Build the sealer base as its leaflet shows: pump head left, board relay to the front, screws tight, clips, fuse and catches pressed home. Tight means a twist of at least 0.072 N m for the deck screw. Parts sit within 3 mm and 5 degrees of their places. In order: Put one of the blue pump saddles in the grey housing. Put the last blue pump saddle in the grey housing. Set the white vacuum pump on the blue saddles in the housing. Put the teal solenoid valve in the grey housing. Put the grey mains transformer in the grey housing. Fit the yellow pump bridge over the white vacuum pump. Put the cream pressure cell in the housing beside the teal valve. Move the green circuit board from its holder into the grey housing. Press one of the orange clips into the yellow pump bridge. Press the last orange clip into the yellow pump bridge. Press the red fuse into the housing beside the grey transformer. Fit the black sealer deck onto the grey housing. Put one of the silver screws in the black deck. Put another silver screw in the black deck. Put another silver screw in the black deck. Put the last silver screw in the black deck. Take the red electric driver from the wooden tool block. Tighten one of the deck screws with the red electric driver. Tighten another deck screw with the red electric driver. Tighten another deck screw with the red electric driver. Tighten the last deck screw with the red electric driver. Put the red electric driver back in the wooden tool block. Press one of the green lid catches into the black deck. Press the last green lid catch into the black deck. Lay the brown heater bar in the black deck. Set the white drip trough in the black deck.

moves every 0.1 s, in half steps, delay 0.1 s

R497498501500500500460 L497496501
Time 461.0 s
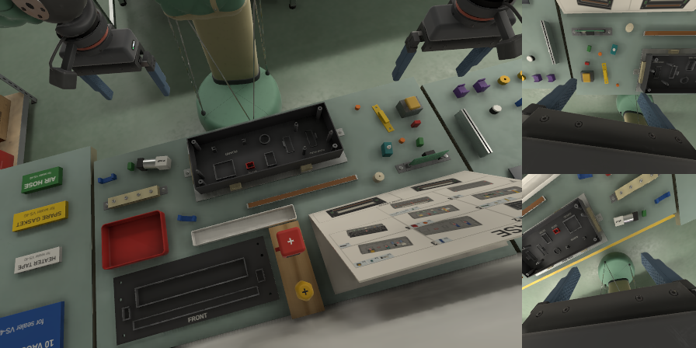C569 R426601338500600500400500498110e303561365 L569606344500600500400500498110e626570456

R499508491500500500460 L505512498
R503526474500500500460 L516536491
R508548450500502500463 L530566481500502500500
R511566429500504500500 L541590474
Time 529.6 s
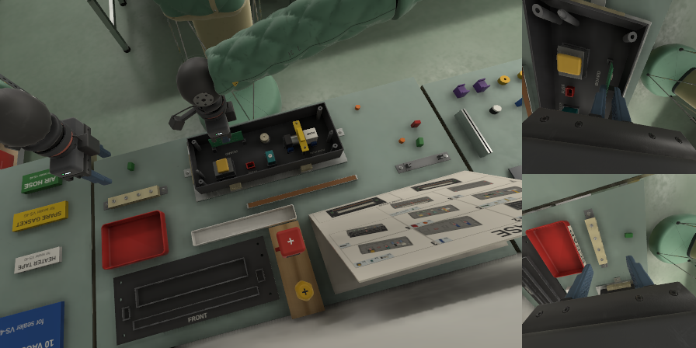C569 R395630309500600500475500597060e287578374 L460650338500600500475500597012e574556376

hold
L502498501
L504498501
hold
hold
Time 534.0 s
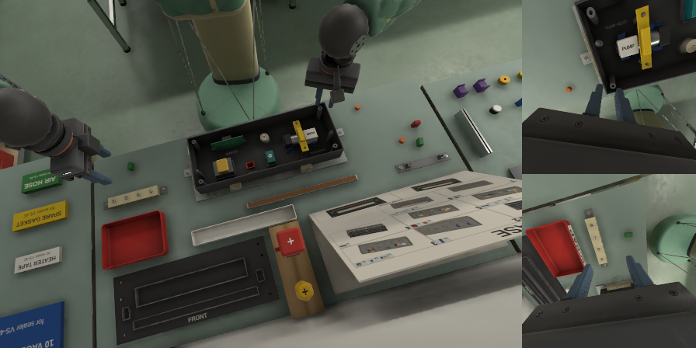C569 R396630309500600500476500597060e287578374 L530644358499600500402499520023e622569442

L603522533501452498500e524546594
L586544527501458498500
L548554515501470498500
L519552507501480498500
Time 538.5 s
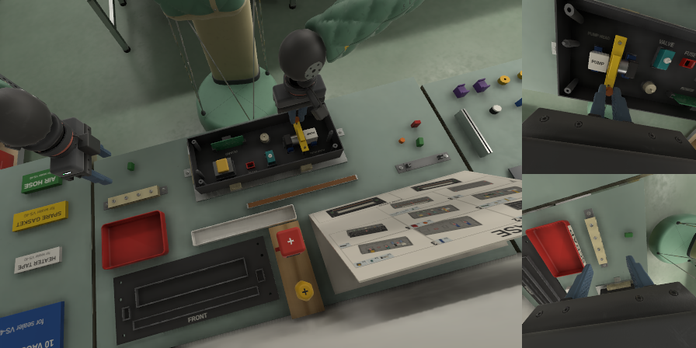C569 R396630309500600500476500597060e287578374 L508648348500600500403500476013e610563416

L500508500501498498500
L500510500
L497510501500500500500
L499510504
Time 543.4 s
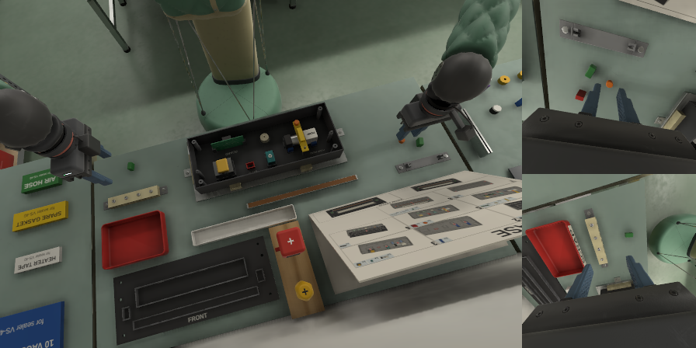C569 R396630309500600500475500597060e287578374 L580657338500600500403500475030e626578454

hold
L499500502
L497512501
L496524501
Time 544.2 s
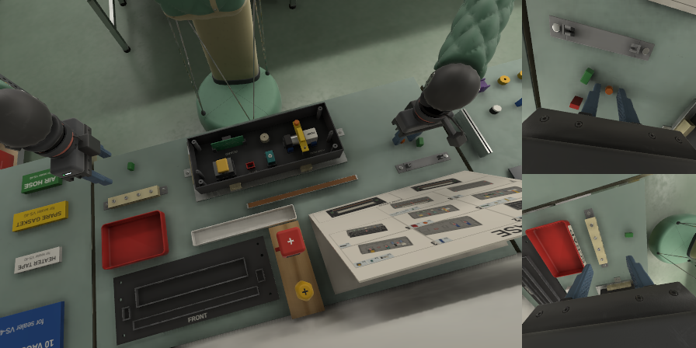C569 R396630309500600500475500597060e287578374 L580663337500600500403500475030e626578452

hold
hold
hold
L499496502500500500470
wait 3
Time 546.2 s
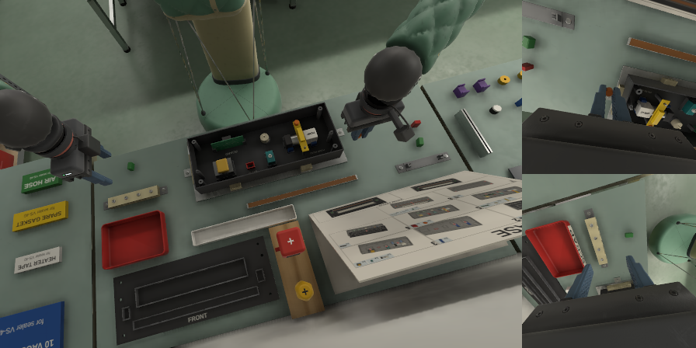C569 R396630309500600500475500597060e287578374 L546646333501600500403501475012e619568434

L371490487499502502500e447474400
L380494486e444478403
L414508492e456490427
L452520497e469500450
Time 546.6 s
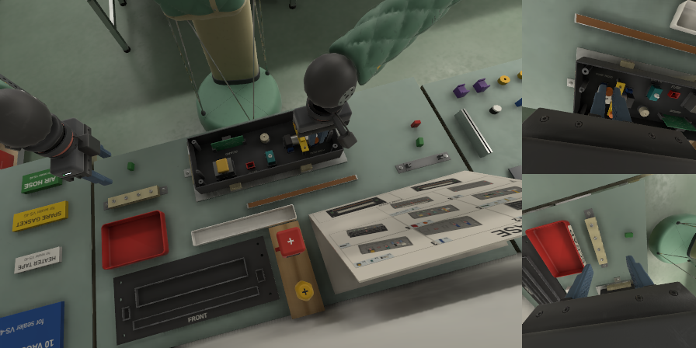C569 R396630309500600500475500597060e287578374 L516645329501600500403501476012e609562414

L483516500
hold
hold
hold
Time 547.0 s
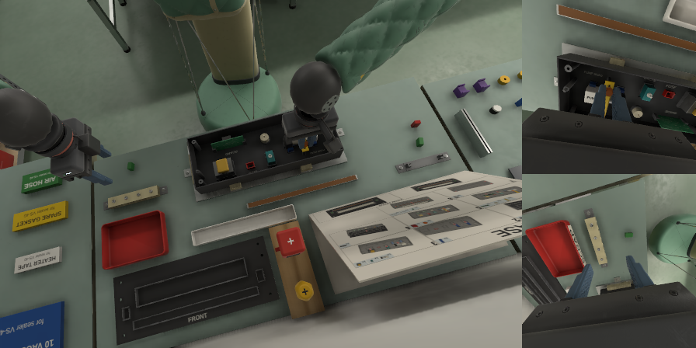C569 R396630309500600500475500597060e287578374 L513648329500600500403500476012e606561409

L499502502500498500500
L498508499
L500512500
L499510502
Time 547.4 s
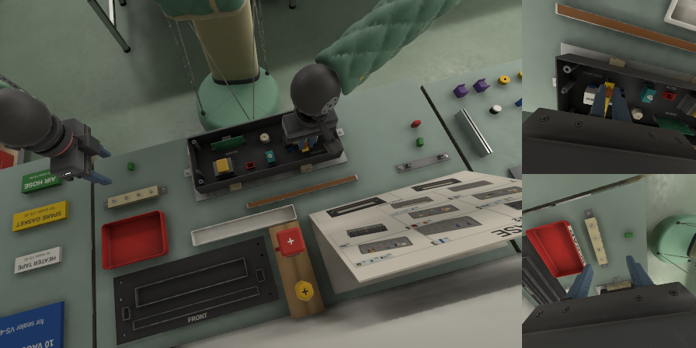C569 R396630309500600500476500597060e287578374 L513649329500600500403500475012e606562409

L499508504
L499508502
hold
hold
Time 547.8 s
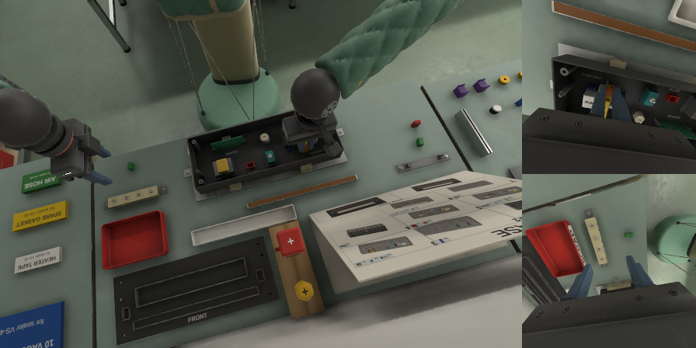C569 R396630309500600500475500597060e287578374 L513651329500600500403500475012e606563409

hold
L497504501
L497508501
L499512502
L499514502
L499514504
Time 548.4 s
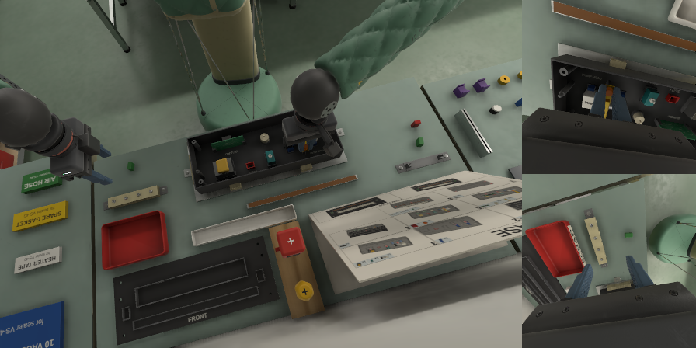C569 R396630309500600500475500597060e287578374 L513652329500600500403500475012e606563408

hold
hold
L499508504
L499500504
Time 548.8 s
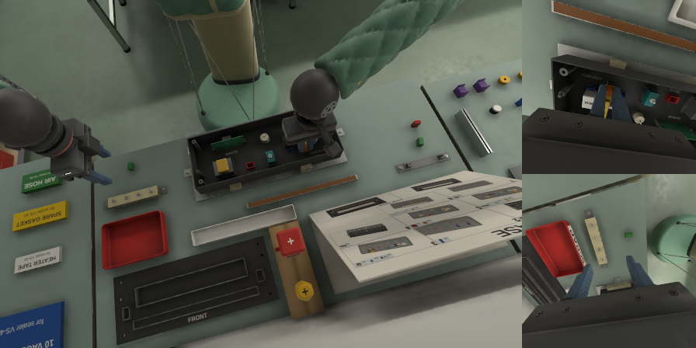C569 R396630309500600500475500597060e287578374 L513652329500600500403500475012e606563408

L499496504
L499492504
hold
hold
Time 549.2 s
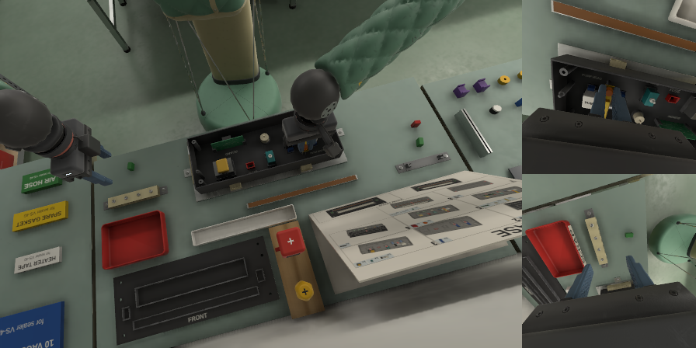C569 R396630309500600500475500597060e287578374 L513652329500600500403500475012e606564409

L499494502500500500520
L497496501
hold
hold
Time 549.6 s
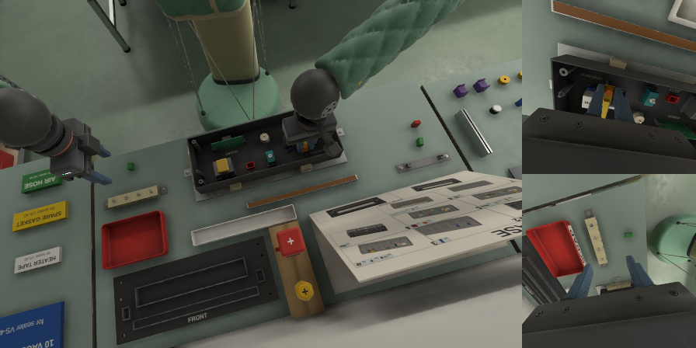C569 R396630309500600500475500597060e287578374 L513652329500600500403500475029e606564409

hold
hold
hold
L507476505e498492499
L524458509e507488515
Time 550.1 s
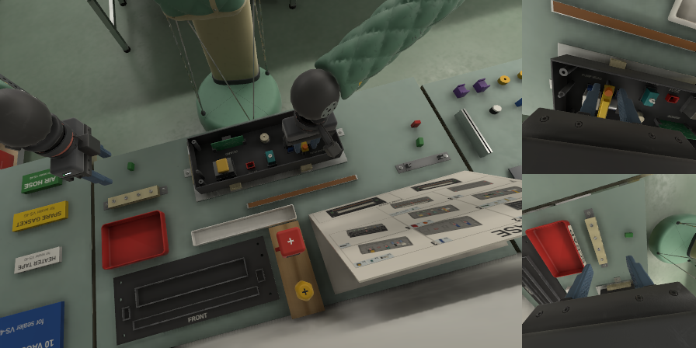C569 R396630309500600500475500597060e287578374 L513651329500600500403500475032e606564409

L565456519500504500500e529500549
L605470532500506500500e549518582
L629484536500508500500e552528596
L636492536500508500500e547532598
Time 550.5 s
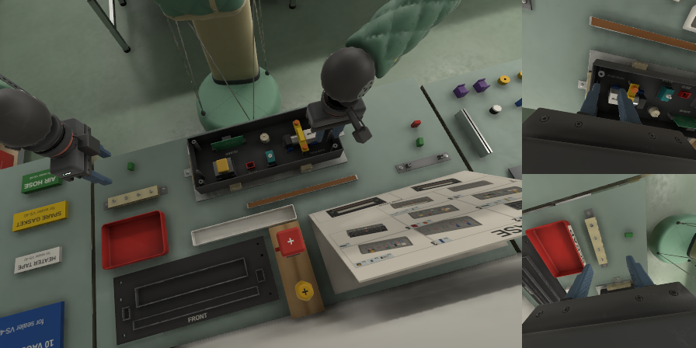C569 R396630309500600500475500597060e287578374 L530644333499600500402499478032e613564422

L632496535501510498500e541536593
L634498536501510498500e536540594
L634498536501510498500e529540589
L633502538501510498500e523536585
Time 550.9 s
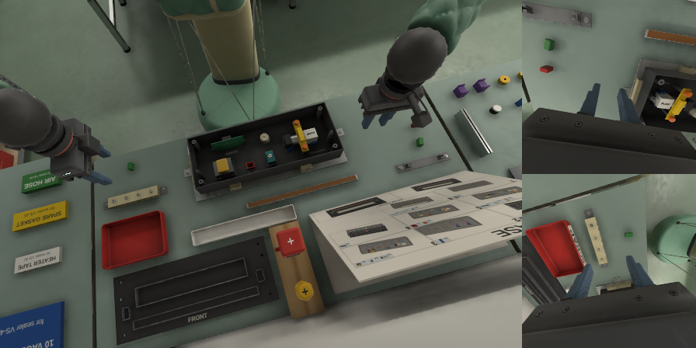C569 R396630309500600500476500597060e287578374 L558644340499600500401499485032e624572445

L631510537501508498500e517536576
L624520534501508498500e512532566
L593536525
L551542516501504498500
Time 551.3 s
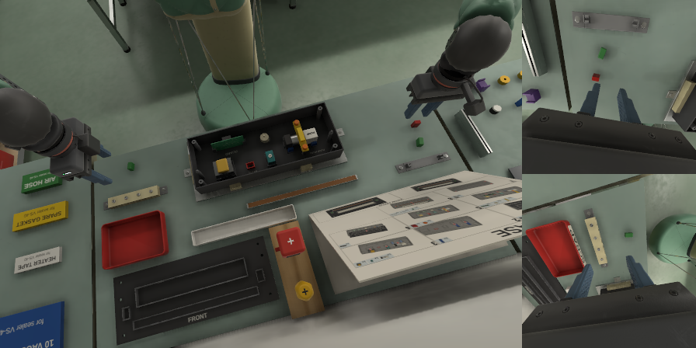C569 R396630309500600500476500597060e287578374 L586648348499600500400499491032e628581465

L521528507
L506506502
hold
hold
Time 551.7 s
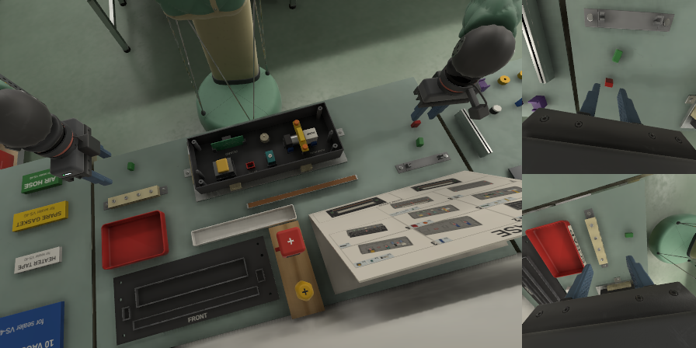C569 R396630309500600500476500597060e287578374 L590653349500600500400500493032e629583469

L499512502498490499500
L500526500498482499500
L498534499500484500500
L498530499
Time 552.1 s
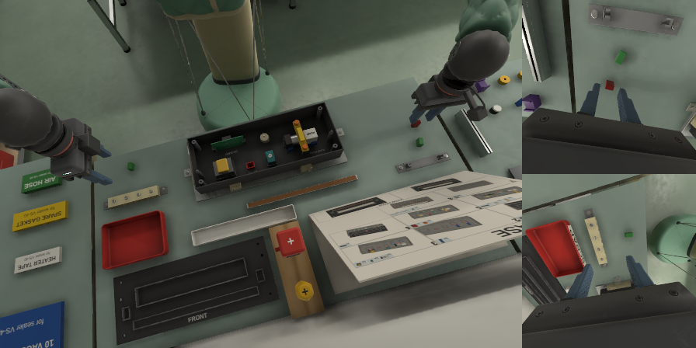C569 R396630309500600500475500597060e287578374 L591657349500600500401500484032e629583469

L497516503
L497502503498500499500
hold
hold
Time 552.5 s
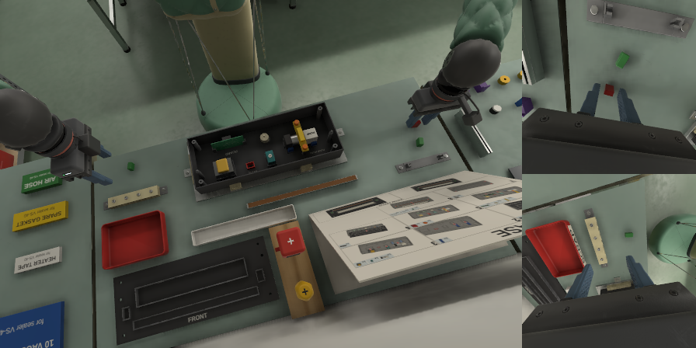C569 R396630309500600500475500597060e287578374 L591661349500600500401500483032e628583468

L499496502500500500468
hold
hold
hold
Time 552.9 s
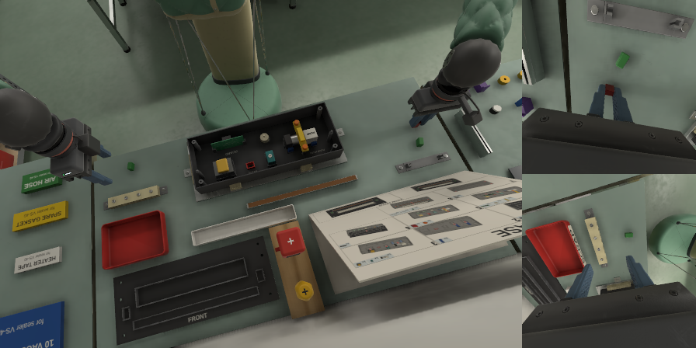C569 R396630309500600500476500597060e287578374 L591661349500600500401500483015e628583468

L497492501
L497474501
L491452501
L470426495
L445414488500498500500
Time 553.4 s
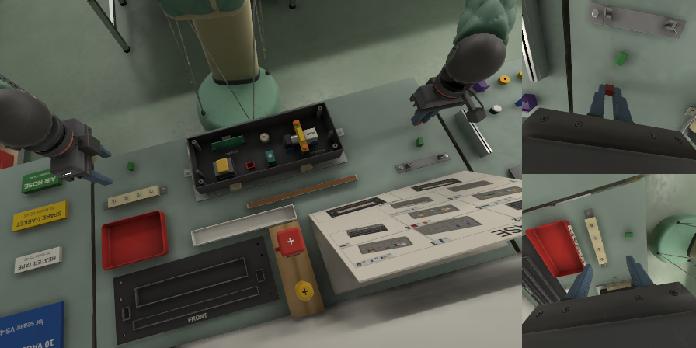C569 R396630309500600500475500597060e287578374 L590656349500600499401500483015e628583469

L409424480e490464435
L386450474e484456414
L375470470500498500500e478454401
L372486471e473456397
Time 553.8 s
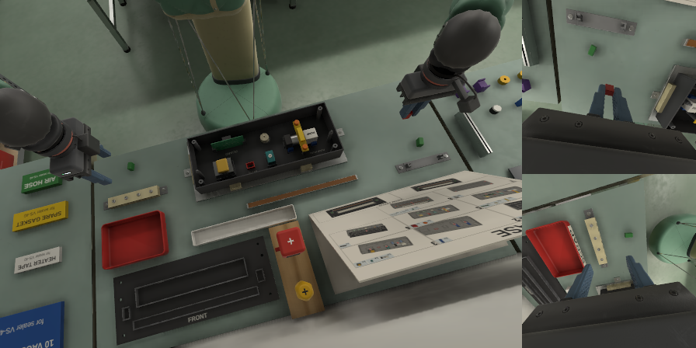C569 R396630309500600500476500597060e287578374 L573641344501600499402500482015e627577459

L370492472499498502500e467454392
L368496471499496502500e462458388
L372496473e455460388
L370496472499498502500e447464383
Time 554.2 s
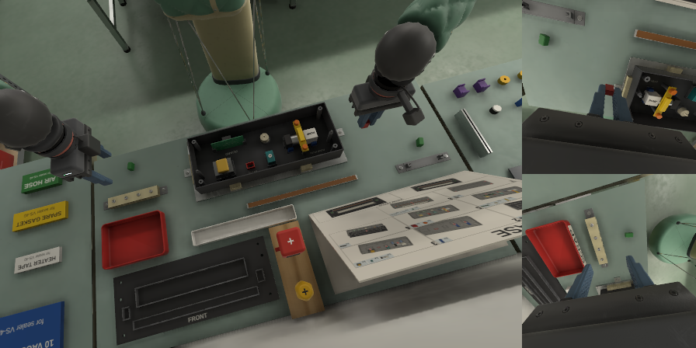C569 R396630309500600500475500597060e287578374 L546640338501600500402500480015e621568438

L369496469499498502500e437466379
L370498470e430468381
L372496471500498500500e428472387
L372496471500496500500e423478389
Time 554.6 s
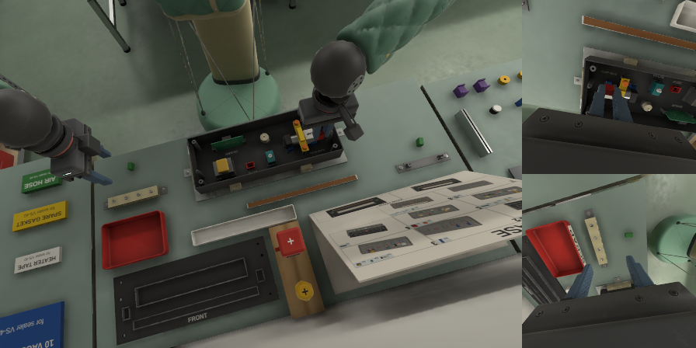C569 R396630309500600500475500597060e287578374 L518640331500600500402500478015e609560415

L368500471e413482388
L370510472499498502500e409488393
L380526473e407502398
L396542477e417512412
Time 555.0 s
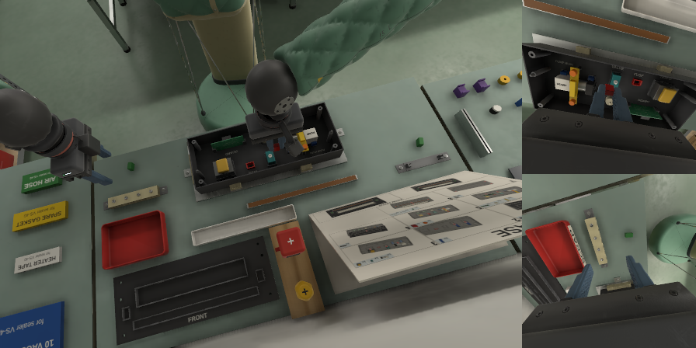C569 R396630309500600500475500597060e287578374 L491641324500600500403500476015e592555393

L435550487
L474546495
L497528501499498502500
L503508503
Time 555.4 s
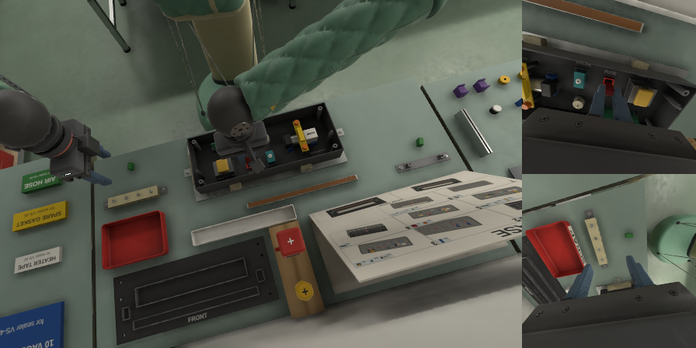C569 R395630309500600500475500597060e287578374 L476651321500600500403500476015e581558381

hold
L502498501
L500498500
hold
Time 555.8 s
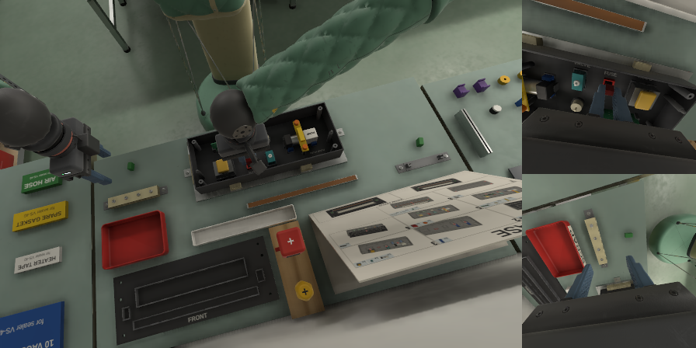C569 R395630309500600500476500597060e287578374 L476652321499600500403499475015e581559381

L501498503
L504498501
hold
hold
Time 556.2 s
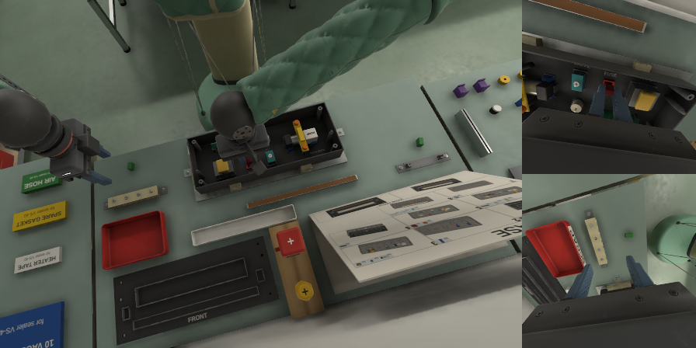C569 R395630309500600500475500597060e287578374 L476653321499600500403500475015e581559381

hold
L497500503494500498500
L496504505489500496500
L499506504
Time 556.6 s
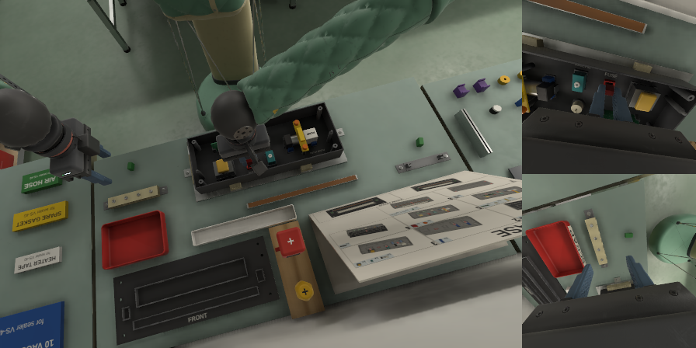C569 R395630309500600500475500597060e287578374 L476653321500600499403500475015e581559381

L501506503
L501510503
L499514502
L499514502
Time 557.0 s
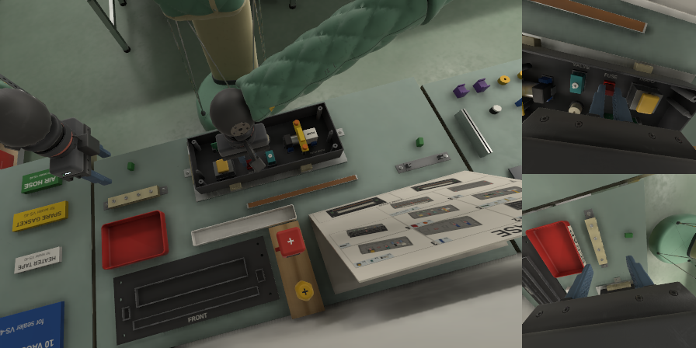C569 R395630309500600500475500597060e287578374 L476655321501600495403500475015e581559381

L499514502
L499512502
hold
L499508502500500500500
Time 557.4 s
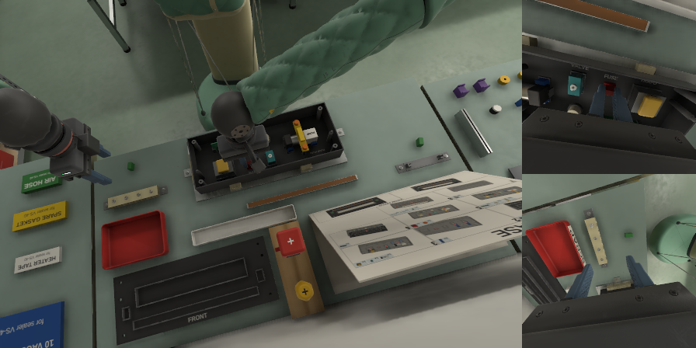C569 R395630309500600500475500597060e287578374 L476657321501600495403500475015e580560380

hold
hold
L499504502
L499508502e489506490
L499512502
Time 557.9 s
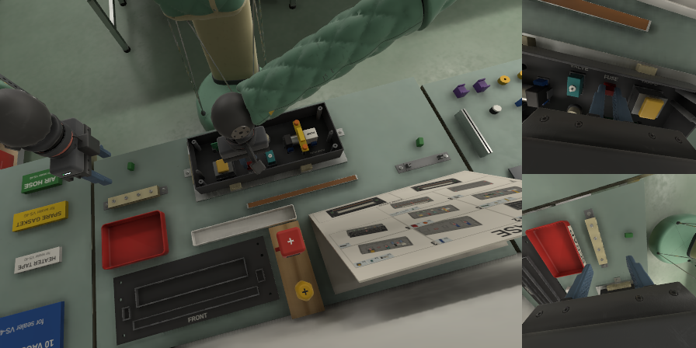C569 R395630309500600500475500597060e287578374 L476658321502600495403500475015e580561380

L499516502
hold
hold
hold
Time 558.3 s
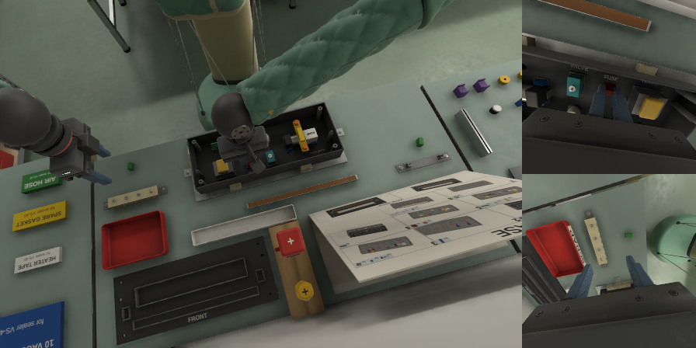C569 R395630309500600500475500597060e287578374 L476658321502600495403500475015e580560380

hold
L499508502
L499502502
L499498502
L499494502
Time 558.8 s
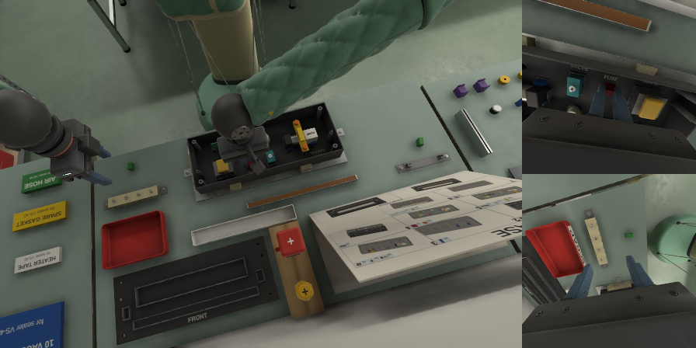C569 R395630309500600500475500597060e287578374 L476658321502600496403501475015e580560380

hold
hold
L499496502498500499513
hold
L499498502500500500500
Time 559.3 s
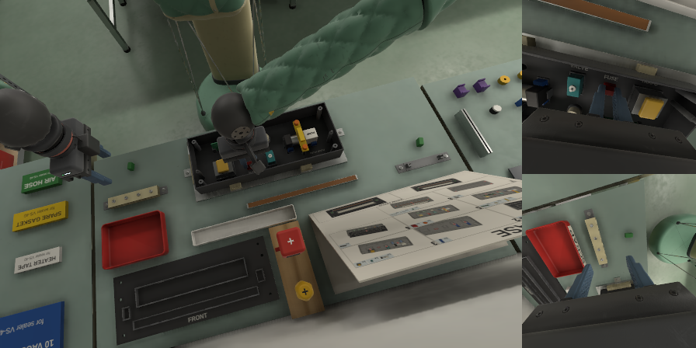C569 R395630309500600500475500597060e287578374 L476658321502600495403501475015e580560380

hold
hold
hold
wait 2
R522500480 L501476503
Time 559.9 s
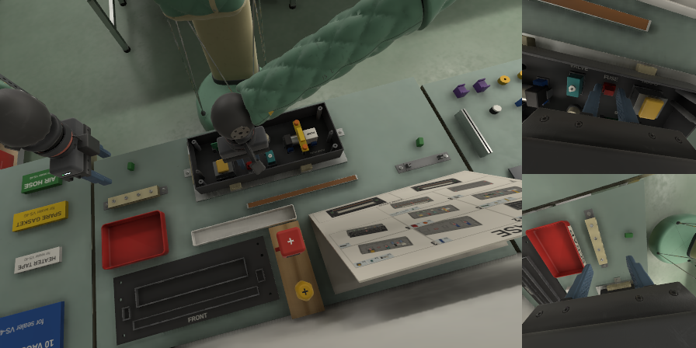C569 R395630309500600500475500597060e287578374 L476658321502600495403501475028e580560380

R549504454500502500500 L509456503500502500500
R577508428 L549446507500504500500e531482532
R592510412500502500500 L590452511502506501500e556488557
R601510405498502499500 L618460515502508501500e576502577
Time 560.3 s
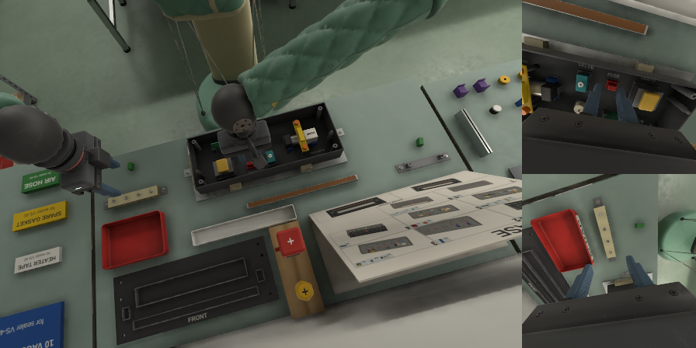C569 R404631300501600501476499597060e297578366 L480651321502600495403501476028e584557384

R598508406497504501500 L629476519502508501500e575516580
R599510404 L635484521503510499500e577522587
R596510405498504499500 L631490520503510499500e567526584
R595512402 L632490518503510499500e559524583
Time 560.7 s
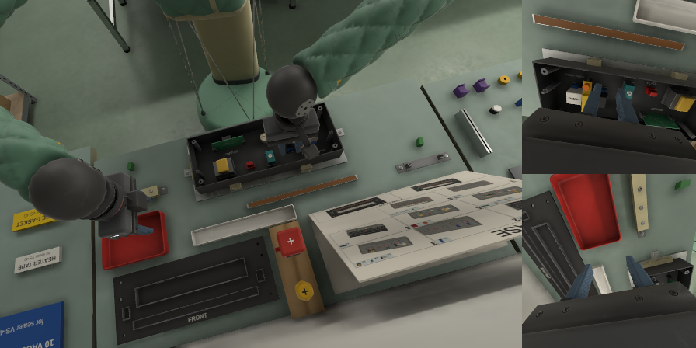C569 R425634279500600501479499598060e322579353 L506646325501600496401500483028e601558404

R592512404496502499500 L630490517502512501500e553526583
R593514406496502501500 L629490519502512501500e547530581
R592516410 L631490520501510498500e542528579
R573518428496502499500 L631490520501510498500e534528572
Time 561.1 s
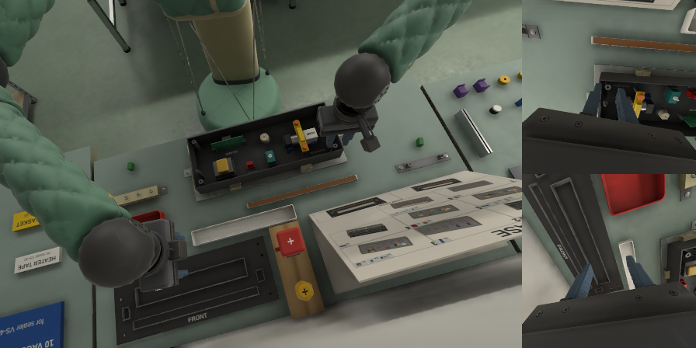C569 R446638258500600501481499598060e353581345 L535644328500600498400500491028e615564425

R548518449496502499500 L634490519503512499500e530528570
R520510475 L627490518503512499500e524528562
L629488519501510498500e521526561
L627490518501508498500
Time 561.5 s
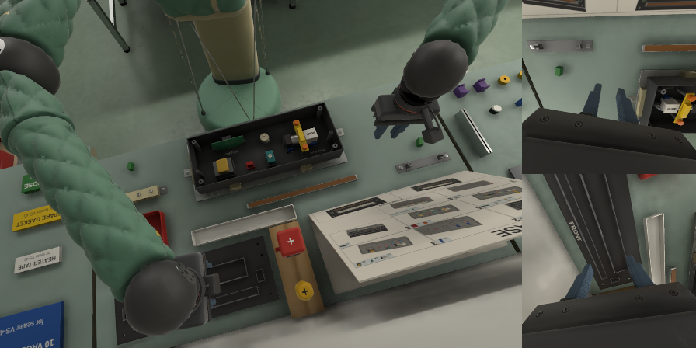C569 R458642246500600501482499598060e375583344 L564643332500600499400499500028e623571444

L625490518501508498500
L605492515503506499500
L575494510
R497498501 L537494505501502498500
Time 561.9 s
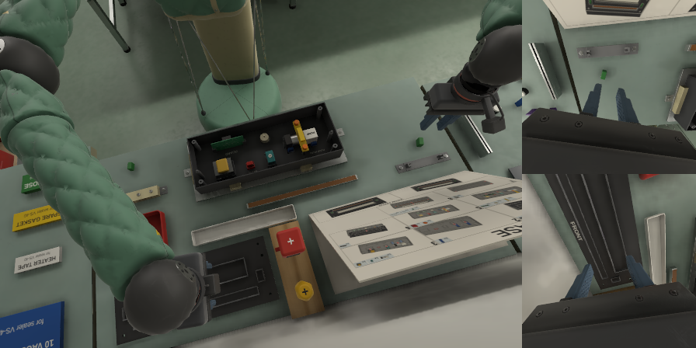C569 R458641246500600500482500598060e374583344 L590642335499600500400499506028e627576457

L509496503
hold
hold
hold
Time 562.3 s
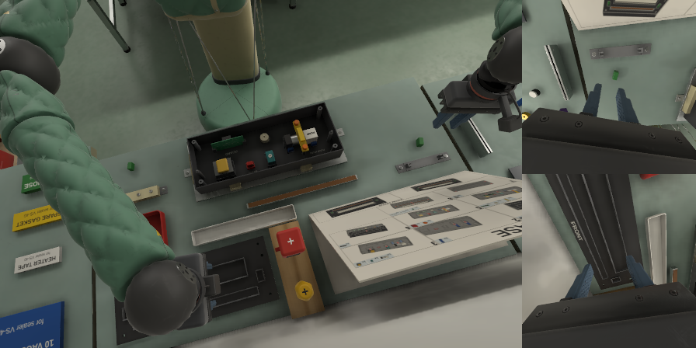C569 R458642246500600500482500598060e374584344 L595642336500600500400500507028e627577459

hold
L497494503
hold
hold
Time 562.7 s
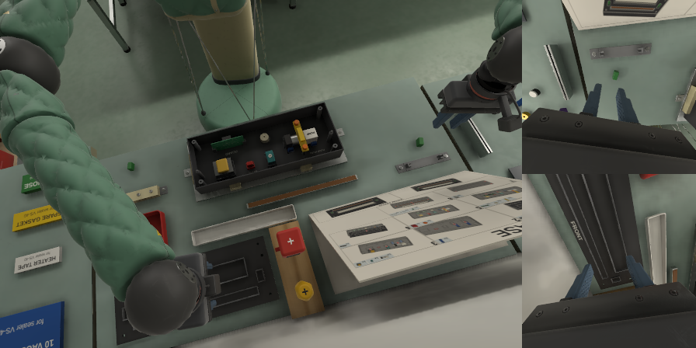C569 R458642246500600500482500598060e375583344 L595642336500600500400500506028e627577459

hold
R497492503500524500500 L497496501
R495488502500550500500
R494486504500562500500
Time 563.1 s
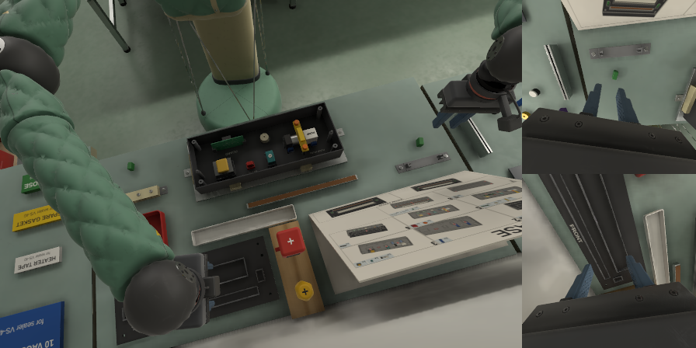C569 R458641246500600500493500600060e374583344 L595641336500600500400500506028e627577459

R492486505500568500500
R490488505500570500500
R488492504500570500500
R490494505500572500500
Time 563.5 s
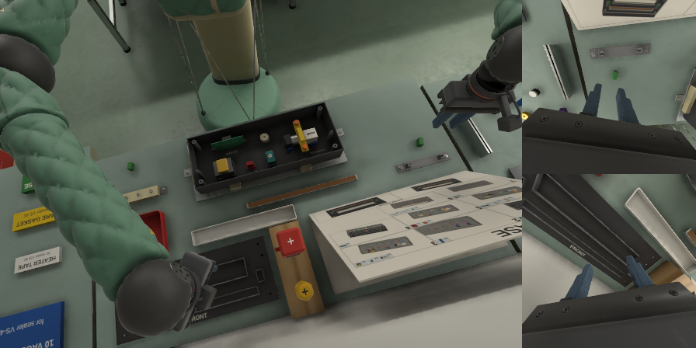C569 R456639246500600500542500591060e373582344 L595641336500600500400500506028e627577459

R490494505500572500500
R490494505500572500500
R488496504500572500500
R490496505500572500500
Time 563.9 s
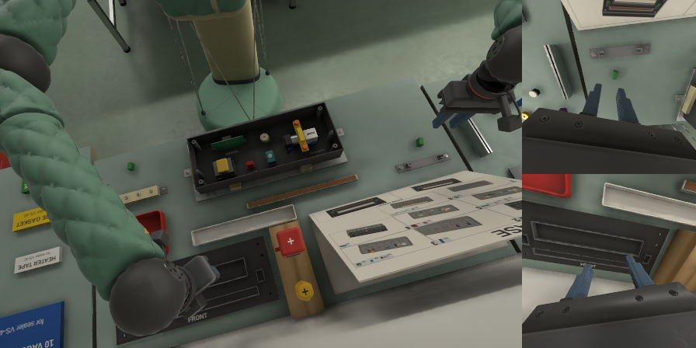C569 R454639247500600500583500556060e371582344 L595641336500600500400500506028e627577459

R489496507500570500500
R489496507500572500500
R488496504500570500500
R490496505500570500500
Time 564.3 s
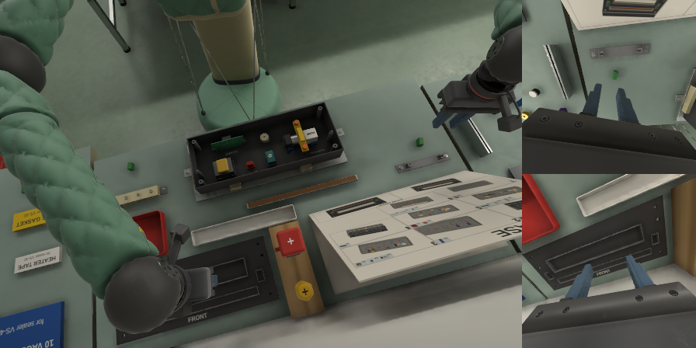C569 R453639247500600500600500507060e369582344 L595641336500600500400500506028e627577459

R490498505500572500500
R490498505500572500500
R488500504500572500500
R488500504500572500500
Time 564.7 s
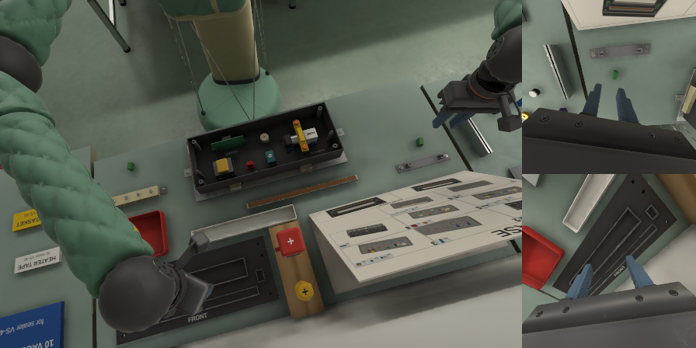C569 R451639248500600500590500456060e367581344 L595641336500600500400500506028e627577459

R490502505500572500500
R490502505500572500500
R490504505500570500500
R492506504500564500500
